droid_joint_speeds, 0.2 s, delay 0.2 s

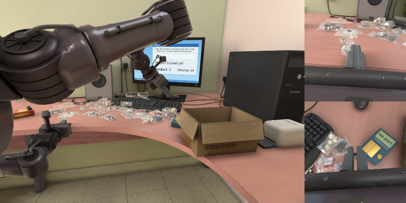R joints 130 58 -134 90 -84 -25 4, 545 -542 145, 27 -65 -71, -93 -38 0, 6. L joints 24 1 -81 84 82 -25 -173, 538 -52 12, 100 6 -3, 7 -100 1, 0. Torso joints 539. Camera -236 -384 321, 96 -10 -26, -10 -99 1

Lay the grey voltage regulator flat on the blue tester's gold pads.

[-0.42, -0.11, -0.01, -0.54, 0.02, 0.21, 0.32, 0.95, 0.00, 0.01, 0.00, 0.01, 0.00, 0.00, 0.00, 1.00, 0.000]
